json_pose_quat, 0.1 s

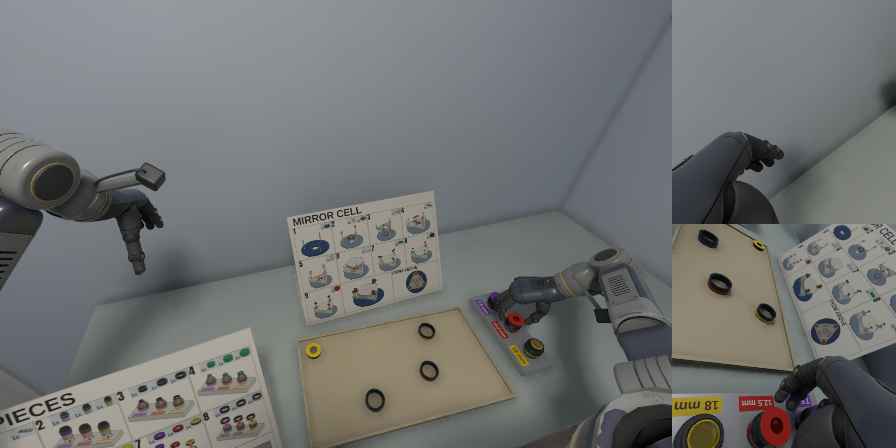R 427 -565 66, 0 1 -100, 56 83 1, 43, tips 15 18 124, 24 75 125, 6 76 125, -10 40 66, -21 39 59. L 569 209 364, 0 0 -100, -100 0 0, 96, tips 15 12 123, 21 -106 124, 4 -106 125, -13 -107 122, -28 -104 102. Base. Camera 119 -22 717, 75 -19 -63, -24 -97 0
{"right": {"position": [0.427, -0.565, 0.066], "rotation": [0.001, -0.292, -0.956, -0.003], "gripper": 0.043, "thumb": [0.015, 0.018, 0.124], "index": [0.024, 0.075, 0.125], "middle": [0.006, 0.076, 0.125], "ring": [-0.010, 0.040, 0.066], "little": [-0.021, 0.039, 0.059]}, "left": {"position": [0.569, 0.209, 0.364], "rotation": [0.001, 0.707, -0.707, -0.001], "gripper": 0.096, "thumb": [0.015, 0.012, 0.123], "index": [0.021, -0.106, 0.124], "middle": [0.004, -0.106, 0.125], "ring": [-0.013, -0.107, 0.122], "little": [-0.028, -0.104, 0.102]}, "base": [0.000, 0.000, 0.000]}

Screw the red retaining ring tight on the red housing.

{"right": {"position": [0.425, -0.566, 0.066], "rotation": [0.002, -0.292, -0.956, -0.002], "thumb": [0.016, 0.018, 0.124]}, "left": {"position": [0.568, 0.209, 0.365], "rotation": [0.000, 0.707, -0.707, 0.000]}}
